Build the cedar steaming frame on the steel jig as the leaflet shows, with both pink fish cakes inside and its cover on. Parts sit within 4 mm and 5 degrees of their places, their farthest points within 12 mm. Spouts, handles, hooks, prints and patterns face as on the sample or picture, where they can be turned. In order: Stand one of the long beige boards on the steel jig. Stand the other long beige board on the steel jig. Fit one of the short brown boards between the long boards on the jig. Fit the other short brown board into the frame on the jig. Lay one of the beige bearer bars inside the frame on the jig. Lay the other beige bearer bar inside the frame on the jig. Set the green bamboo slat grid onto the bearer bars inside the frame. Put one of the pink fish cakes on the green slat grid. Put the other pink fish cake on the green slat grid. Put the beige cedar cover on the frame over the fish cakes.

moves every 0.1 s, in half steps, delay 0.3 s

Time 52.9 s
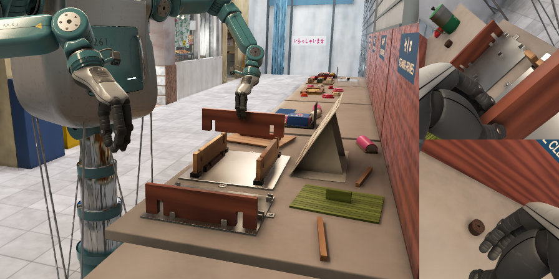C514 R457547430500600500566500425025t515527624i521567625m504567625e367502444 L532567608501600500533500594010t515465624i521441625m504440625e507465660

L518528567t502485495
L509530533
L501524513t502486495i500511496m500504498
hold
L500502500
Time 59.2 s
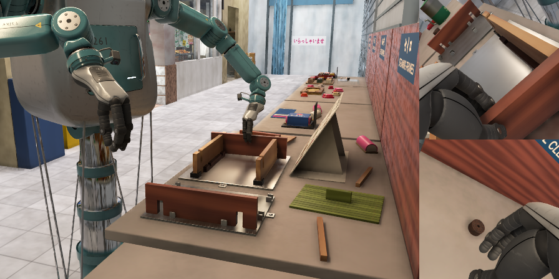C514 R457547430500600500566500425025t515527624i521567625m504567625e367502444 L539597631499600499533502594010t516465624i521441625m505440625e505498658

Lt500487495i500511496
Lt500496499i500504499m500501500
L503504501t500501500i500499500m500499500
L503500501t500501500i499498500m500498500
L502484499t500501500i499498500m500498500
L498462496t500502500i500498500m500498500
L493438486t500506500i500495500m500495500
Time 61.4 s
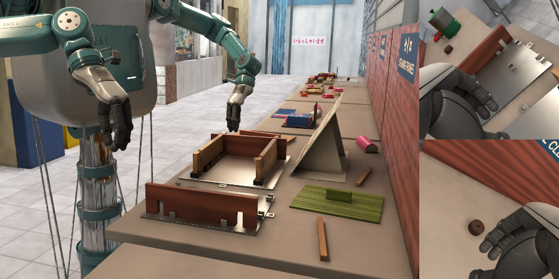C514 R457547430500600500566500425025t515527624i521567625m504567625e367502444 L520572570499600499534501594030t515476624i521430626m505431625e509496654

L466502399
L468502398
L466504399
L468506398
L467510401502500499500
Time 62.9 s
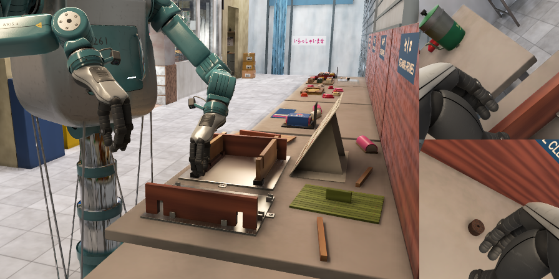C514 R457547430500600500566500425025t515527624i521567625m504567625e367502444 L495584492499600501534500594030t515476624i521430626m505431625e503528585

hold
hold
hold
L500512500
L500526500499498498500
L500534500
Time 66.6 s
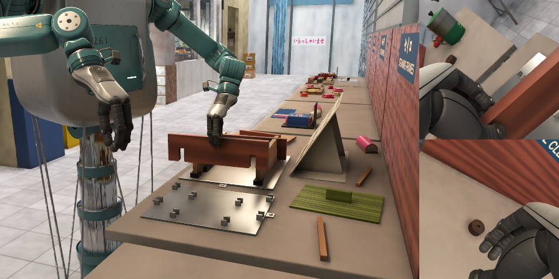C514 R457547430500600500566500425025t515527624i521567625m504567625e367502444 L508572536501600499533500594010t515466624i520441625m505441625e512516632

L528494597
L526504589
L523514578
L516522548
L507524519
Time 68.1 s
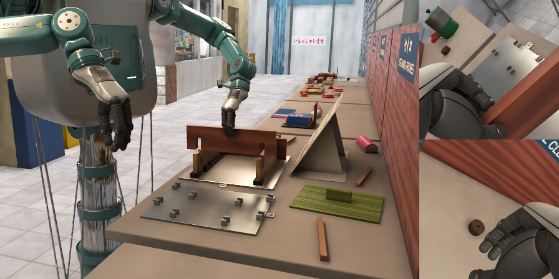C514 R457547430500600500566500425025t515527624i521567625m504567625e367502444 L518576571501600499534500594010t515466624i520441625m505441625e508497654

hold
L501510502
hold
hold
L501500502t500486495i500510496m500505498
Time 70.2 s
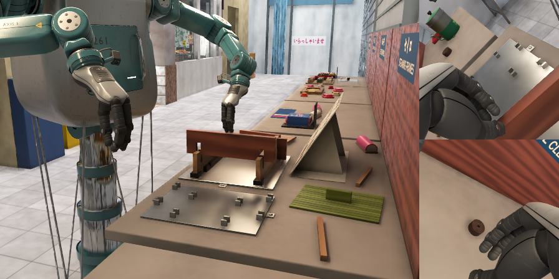C514 R457547430500600500566500425025t515527624i521567625m504567625e367502444 L518572572501600499534500594007t515460625i521438625m504437625e508494655

Li500504500m500505500
Li500503501
Li500504500m500505500
Li500505500m500505500
L499506498i500506500m500505500
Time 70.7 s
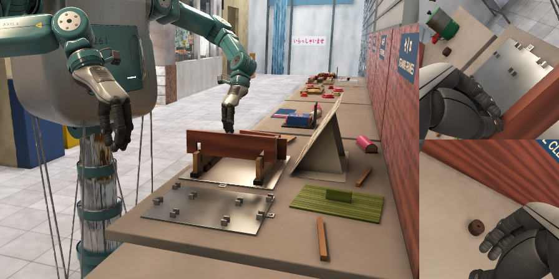C514 R457547430500600500566500425025t515527624i521567625m504567625e367502444 L518572572501600499534500594000t515456625i521442625m504442625e508494655

L498512496i500506500m500505500
L498514496t501490496i500507497m500503498
L500516500t501488495i499508496m500503498
L504518503500500500500t501489496i499506497
L502518504t501486496i499509497m500503499
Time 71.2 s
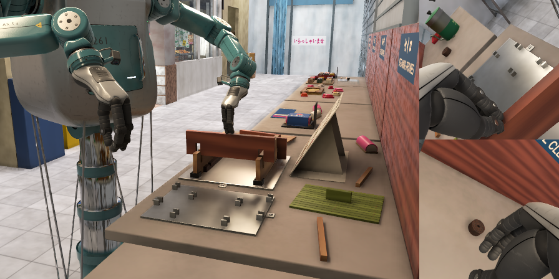C514 R457547430500600500566500425025t515527624i521567625m504567625e367502444 L517573571501600499534501594000t515457625i521448626m504449625e508496655

L502516504t501492498i500505498m500501500
L502518504t501493498
L501518502
L501516502
L502516504
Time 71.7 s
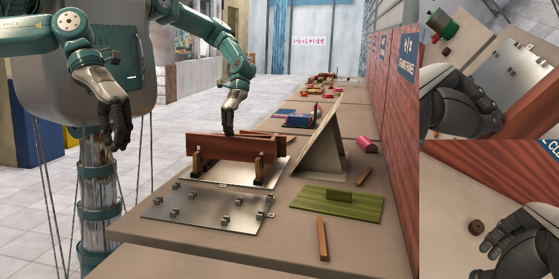C514 R457547430500600500566500425025t515527624i521567625m504567625e367502444 L517576571501600498534501594000t515455624i522446626m504448625e508497654

L502518504
L501518502
L501516502
L501518502
L503516501
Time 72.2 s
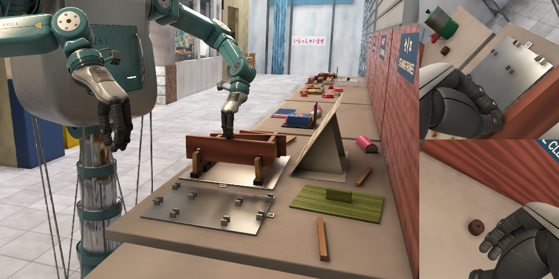C514 R457547430500600500566500425025t515527624i521567625m504567625e367502444 L518578571501600498534501594000t515455624i522447625m504448625e508499654

L501516502
L501516502
L501516502
L501516502
L503518501
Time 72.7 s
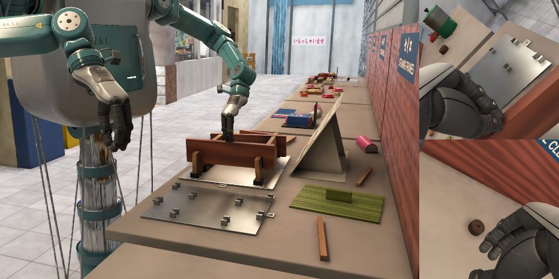C514 R457547430500600500566500425025t515527624i521567625m504567625e367502444 L518580571501600499534501594000t515455624i522447625m504448625e508500653

L503520501
L504518503t501492498
L504518503t501491497i499506498
Lt501490497
Lt501489496i499507498m500501500
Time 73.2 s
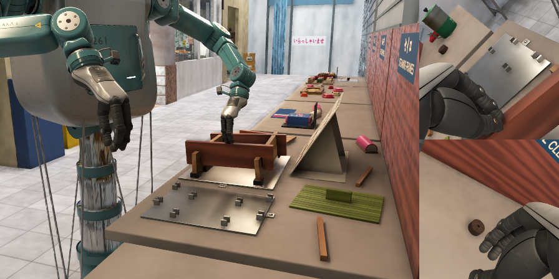C514 R457547430500600500566500425025t515527624i521567625m504567625e367502444 L517582571501600498534501594000t515456625i522447625m504449624e507501653

Lt501488495i499508497m500502499
Lt501486495
L502500499500500500500t501485495i498509496
L504490500t501484494m500502499
L510484498t502484494i499510496m500503499
L533490485
L554500475t502489495i499509497m500502499
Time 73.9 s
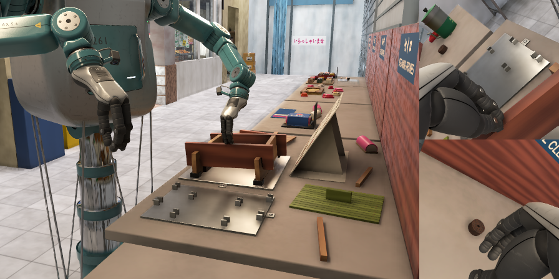C514 R457547430500600500566500425025t515527624i521567625m504567625e367502444 L517581571501600499535501594000t514455625i521447625m504449624e507501653

L543502480t502489495
Li499510496m501503499
Lt503486494i499511495m501503498
Lt503484493i499512495m501504498
Lt503486494i499510496m500503498
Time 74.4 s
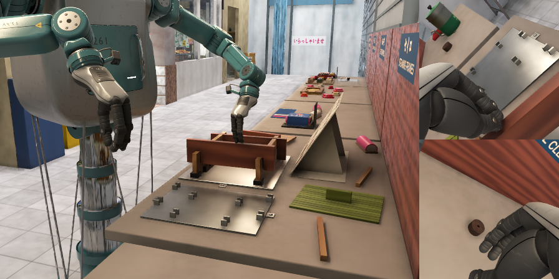C514 R457547430500600500566500425025t515527624i521567625m504567625e367502444 L526580567500600498535501594000t514454624i521447626m504449624e509504649

Lt501495497i500504498m499500500
L503502501t501499499i500501499m499499501
Lt500499499m500499501
hold
hold
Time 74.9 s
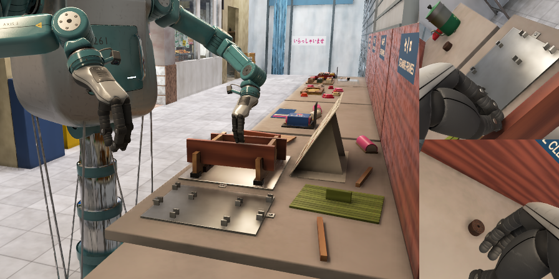C514 R457547430500600500566500425025t515527624i521567625m504567625e367502444 L526580567501600498535501594000t514455624i522447625m504449624e509504649

L499504498
L497510499502498499500
L497514499
L498516501t501494498i499505499m500502499
L500518500t502484493i499511495m501505497
L498518501t503475487i498518491m501508495
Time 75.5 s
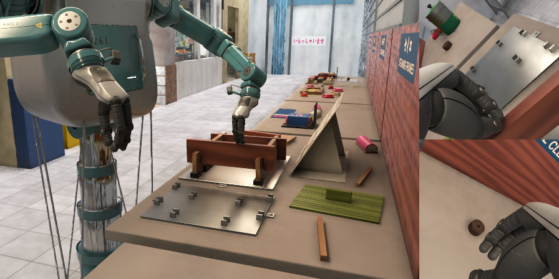C514 R457547430500600500566500425025t515527624i521567625m504567625e367502444 L526581567501600499534501594000t514456623i522447625m504448625e509505649

L498516501t503479489i498514493m501507496
L500510500t502488494i500508497m500504499
L500514500
L498518501t504479489i498515493m500507496
L498516501t504477489i497515493m500507496
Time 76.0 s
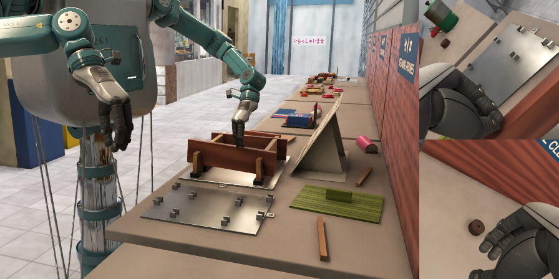C514 R457547430500600500566500425025t515527624i521567625m504567625e367502444 L526584567501600499534500594000t513453622i520448625m505449624e508507648

L500512500t503476490
L500512500t503482491
L500512500i501513494
L501514502t507481490i501514493
L501518502
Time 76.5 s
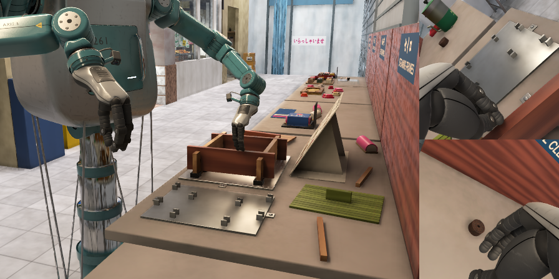C514 R457547430500600500566500425025t515527624i521567625m504567625e367502444 L526588567501600499534500594000t511448621i518452623m502447625e508509647

L501516502t506485492i501511495m502508496
L500512500t503493496i500505498m501505498
L500514500t501501499i498498501m501502499
L501516502t499509503i499492504m501500501
L502518504t499508502
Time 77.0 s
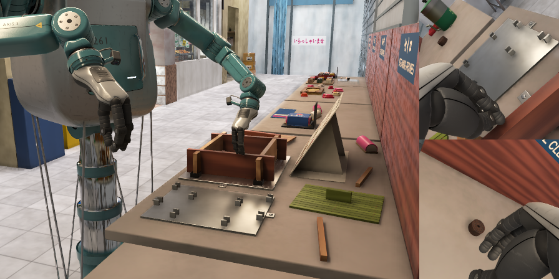C514 R457547430500600500566500425025t515527624i521567625m504567625e367502444 L526590567501600499534501594000t515445620i524456622m503448625e507511646

L502520504t499507502
L502522504i502493503m500499500
Lt498506501i503492503
hold
Lt497506501i504491504
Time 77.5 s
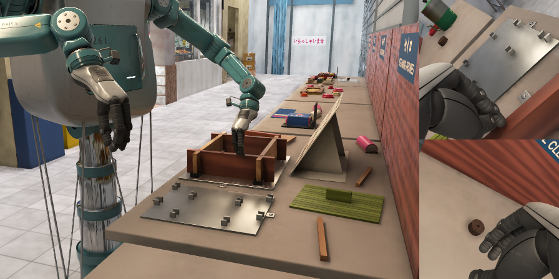C514 R456547430500600500566500425025t515527624i521567625m504567625e367502444 L526591567501600499534501594000t513449620i522457623m504449625e507511645

Li504490504
L501502502500500500500t496506501i505490504m500498501
L498506505
L497498504500500500500t495504501i504492502
L498482505502502499500t495505501
L501470502t495504501
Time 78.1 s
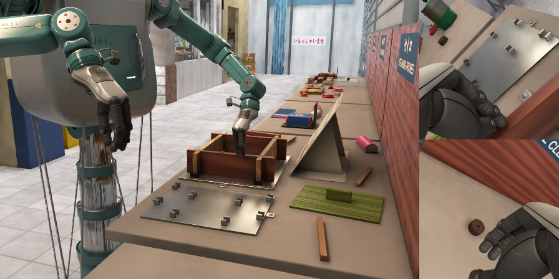C514 R457547430500600500566500425025t515527624i521567625m504567625e367502444 L526591567501600499534501594000t514450619i523455624m503449624e507511645

L502468499500500500500t495506501
L500478500
hold
hold
L500500500
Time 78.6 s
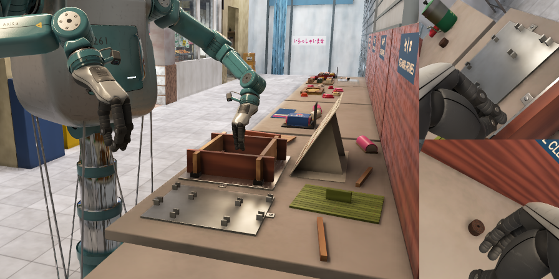C514 R457547430500600500566500425025t515527624i521567625m504567625e367502444 L526585567501600499534500594000t514450618i525453624m503449624e508507648

hold
hold
hold
L499498498
hold
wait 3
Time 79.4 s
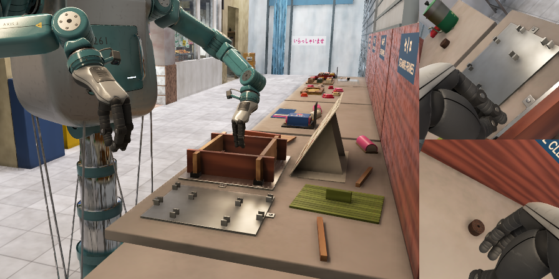C514 R457547430500600500566500425025t515527624i521567625m504567625e367502444 L526584567501600499534500594000t514451618i525453624m503449624e508507648

hold
Re501504497 Le502500504
R500498500
Re501512497 L500498500e503504505
Re502514495 Le503506507
Re502518495 Le505510506
Re502516495 Le505508506
Re504518494 Le506510508
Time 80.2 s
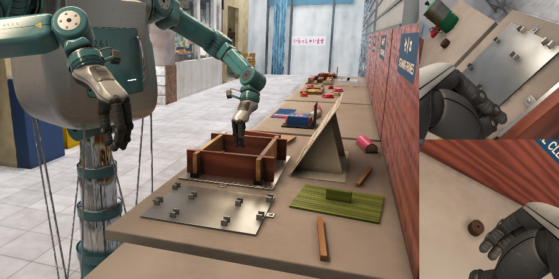C514 R457547430500600500566500425025t515527624i521567625m504567625e367504443 L526584567501600499534500594000t514451618i525453625m503449624e509508649

Re503520492 Li502493502e506510508
Re505522491 Le506512508
Re505524491 L500498500e506512508
R500498500e507526492 Le506512508
Re507526492 Le506512508
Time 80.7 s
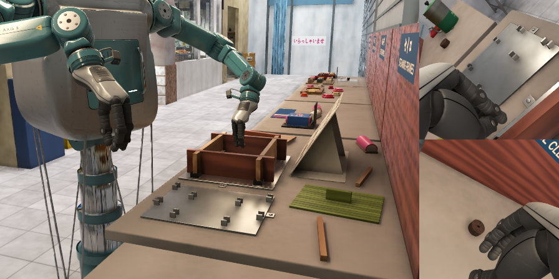C514 R457547430500600500566500425025t515527624i521567625m504567625e368509441 L526584567502600499534500594000t514451618i525453625m503449624e511511650

Re509526491 Le505512506
Re509526491 Le505510506
Re509526491 Le505510506
Re511526490 Le505510506
Re511526490 Le505510506
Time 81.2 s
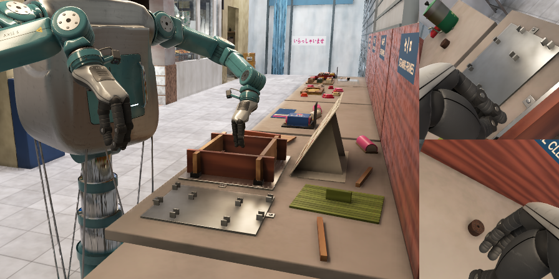C514 R457546430500600500566500424025t515527624i521567625m504567625e370515439 L526584567501600499534500594000t514451618i524452625m503449624e512513652

Re511526490 Le504508505
Re513526490 Le504508505
Re515528489 Le504508505
Re515530489 Le504508503
Re516528488 Le504506503
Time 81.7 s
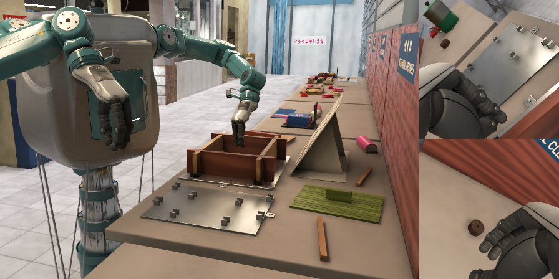C514 R457546430500600500566500425025t515527624i521567625m504567625e373524436 L526584567501600499534500594000t514451618i525452625m503449624e513516654

Re518528487 Le501506502
Re519530489 Le501506502
Re519528489 L500502500e500504500
R500500500e519526489 Le500502500
R500502500e519526489 Le497502499
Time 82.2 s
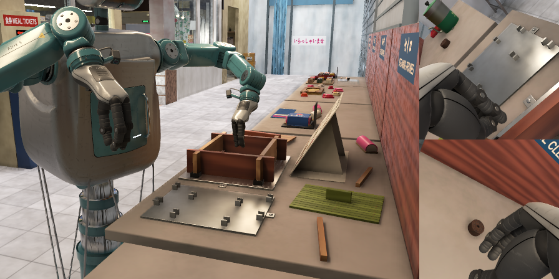C514 R457547430500600500566500425025t515527624i521567625m504567625e377532433 L526584567501600499534500594000t514451618i525452625m503449624e514518655

Re519524489 Lt496506501e496502500
Re517522490 Le496502500
R500502500e516518492 Le497502499
Re513514494 L500502500e497504499
Re511512495 Le497504499
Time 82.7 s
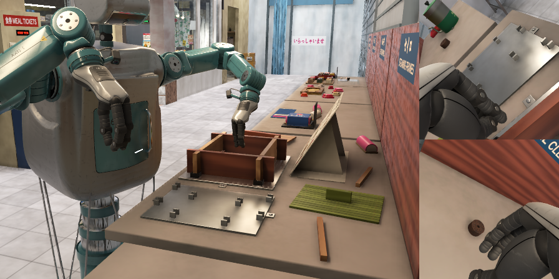C514 R457547430500600500566500425025t515527624i521567625m504567625e382538430 L526584567501600499534500594000t514451617i525452625m503449624e513518654

Li502495501
Re507506497 L500502500e497502499
R500502500
hold
hold
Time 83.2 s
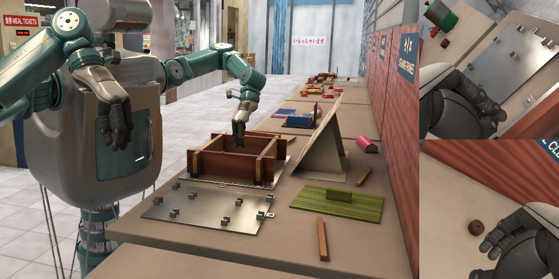C514 R457546430500600500566500425025t515527624i521567625m504567625e385541429 L526584567502600499534500594000t514452617i525450626m504450624e513519654

hold
hold
L517500490502496499500t496504501i502494501
L537496480502492499500t496508503i502493502m499495502
L554496470504482500500t495518504i502486503m499490502
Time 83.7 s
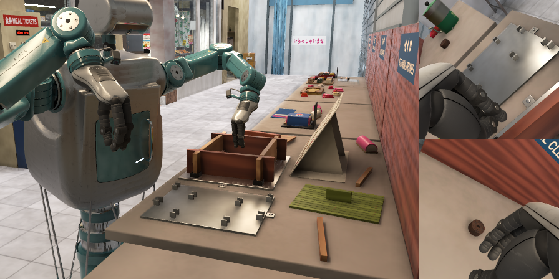C514 R457547430500600500566500425025t515527624i521567625m504567625e385541429 L526584567501600499534500594000t514452617i525450626m504450624e513519654

L566496467507472497500t495526503i503478503m499481502
L573496468509466496500t499521502i500482502m501487500
R500500500 L574496470508462494500t502512501i498492500m501489500
L572496471510462493500i498494499
L571496473510464493500t503501501i498493499
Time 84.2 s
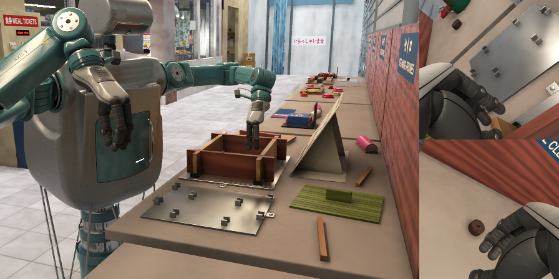C514 R457547430500600500566500425025t515527624i521567625m504567625e385541429 L540583560502600505516495599027t509475621i527433629m503434626e521542648

L572498475509464491500i499494499
L573500477509462491500t502499501i498494498
L574502479508462489500i499494498
L575502481508464489500t501499501i499495498
L575502485510464489500i499500498
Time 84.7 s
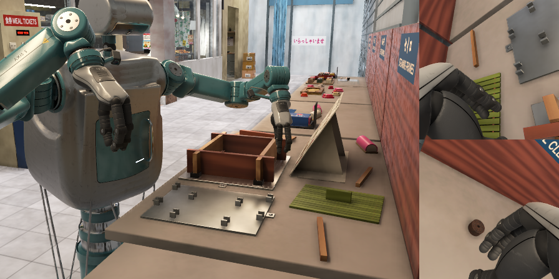C514 R457547430500600500566500425025t515527624i521567625m504567625e385541429 L558583554504599513484488598035t513480623i523431629m503428626e527554635

L575504485509464487500t501499501
L576506487507466488500
L576508489507466486500m501500499
L575508491508464485500t501500500
L576510493508464485500i500500499
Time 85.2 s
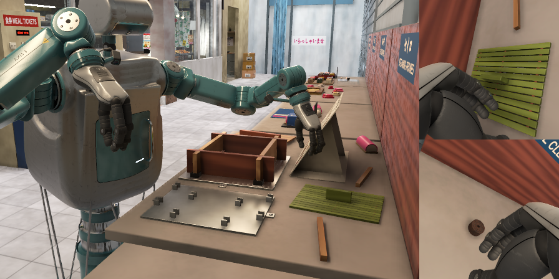C514 R457547430500600500566500425025t515527624i521567625m504567625e385541429 L580583550506597524448483584035t514478624i522429626m503428626e534558618

L577514495508466483500
L576516498508466483500
L573520501508466483500
L573524506507466481500
L571530511507468481500
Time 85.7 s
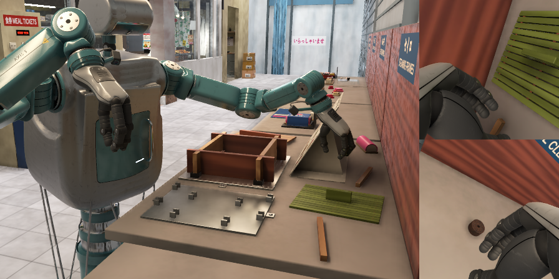C514 R457547430500600500566500425025t515527624i521567625m504567625e385541429 L600587548509594533421486560034t515478624i522429625m504429625e537558603

L566538518507468481500
L557548527505472482500
L546554532504478485500
L526548528504486489500
L513536518
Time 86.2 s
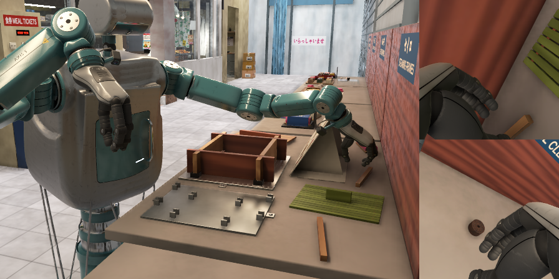C514 R457547430500600500566500425025t515527624i521567625m504567625e385541429 L618596552510590542406496533034t515478624i522429625m504429625e537557590

L504518509
hold
L500500500
hold
L500502500
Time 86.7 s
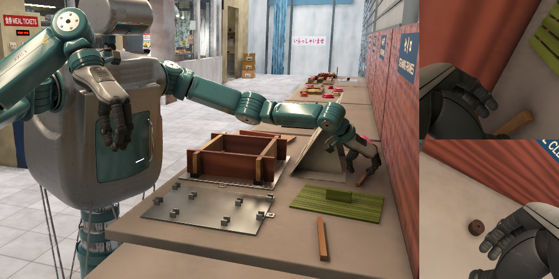C514 R457547430500600500566500425025t515527624i521567625m504567625e385541429 L621603556512589544404500527034t515478624i522429625m504429625e536559588

L499512498500498500500
L498524496
L498534496
L500536500t500498500i500502500m500502500
L501528502t500492500i500507500m500508500
L500518500t500489500i500511500m500511500
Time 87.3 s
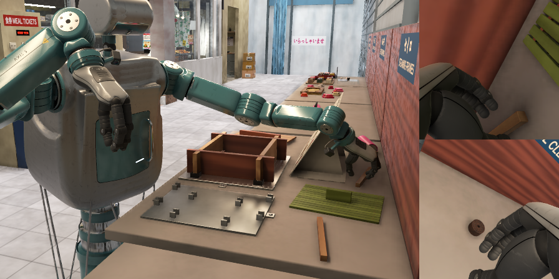C514 R457547430500600500566500425025t515527624i521567625m504567625e385541429 L621607556511589544403500526034t515478624i522429625m504429625e536560587

Lt500489500i500511500m500512500
L500504500t500491500i500504500m500505500
Lt500503500i500505500m500499500
Lt501495498i499503499m500503498
Lt502487495i499507497m500506497
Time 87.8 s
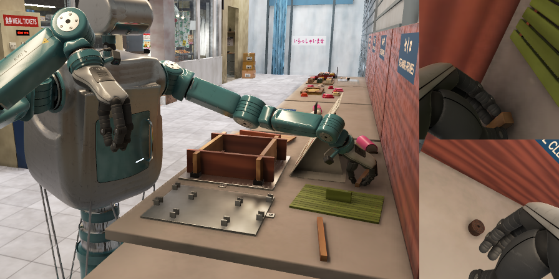C514 R457547430500600500566500425025t515527624i521567625m504567625e385541429 L621612556512589544403500526014t515468625i522440625m504439626e535562586

Lt502480493i499509496m500508497
Lt502482494
hold
hold
L498486490
